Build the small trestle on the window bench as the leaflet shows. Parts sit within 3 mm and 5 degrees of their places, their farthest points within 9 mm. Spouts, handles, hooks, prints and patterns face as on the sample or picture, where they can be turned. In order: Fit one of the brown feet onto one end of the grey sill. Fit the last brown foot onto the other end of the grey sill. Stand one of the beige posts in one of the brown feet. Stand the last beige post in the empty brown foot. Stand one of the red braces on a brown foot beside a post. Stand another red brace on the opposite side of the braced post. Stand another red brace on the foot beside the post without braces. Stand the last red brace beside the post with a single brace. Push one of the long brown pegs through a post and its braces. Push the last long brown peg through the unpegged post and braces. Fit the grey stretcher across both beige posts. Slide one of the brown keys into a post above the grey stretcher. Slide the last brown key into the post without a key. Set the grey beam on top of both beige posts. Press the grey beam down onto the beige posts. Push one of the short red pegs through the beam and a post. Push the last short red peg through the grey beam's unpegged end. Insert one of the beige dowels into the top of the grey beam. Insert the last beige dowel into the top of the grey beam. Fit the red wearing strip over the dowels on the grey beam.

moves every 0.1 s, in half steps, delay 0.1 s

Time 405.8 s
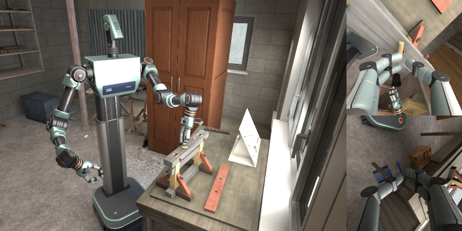C523 R401706502549579538554439558003t500489646i512510647m488509647e332648548 L519651511484597482519486403000t500505641i512493644m488493643e488619589

L497498514468494494500t500506504i500497503m500497503
L497498514466494495500t500498500i500502500m500502500
L497498514466494495500t500490495i500509496m500508497
L497498514468494494500t500503502i500498501m500498501
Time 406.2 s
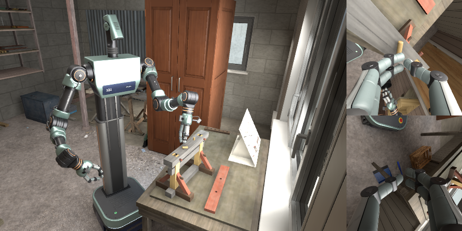C523 R401706502549579538554439558003t500489646i512510647m488509647e333648548 L518651513489591459522462410000t500507643i512493645m488493645e483634598

L499498513469494496500
L497498511472494496500
L496498509477496498500m500498501
L498498508485498498500
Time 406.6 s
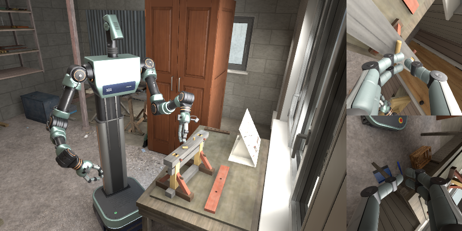C523 R401706502549579538554439558003t500489646i512510647m488509647e333648548 L518650515495580440524443422002t500510645i512491646m488491646e479643607

L499498506492498498500
L499498503
hold
hold
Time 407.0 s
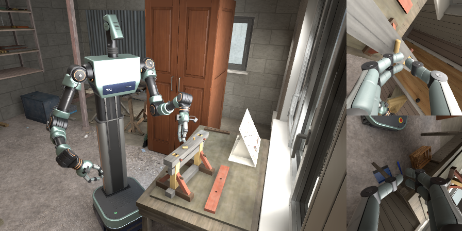C523 R401706502549579538554439558003t500489646i512510647m488509647e333648548 L517650515496576436525438425003t500510645i512490646m488490646e479645609

hold
L500508504
L500518504
L501520502
L501516502
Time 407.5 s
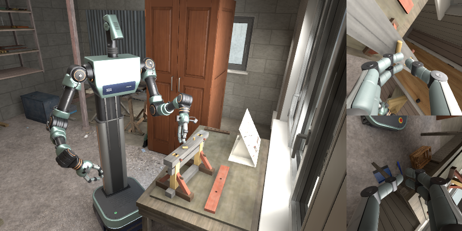C523 R401706502549579538554439558003t500489646i512510647m488509647e333648548 L517653515496577436525438425003t500510645i512490646m488490646e478645610

L499512503
L500512504
L500512504
L499514506
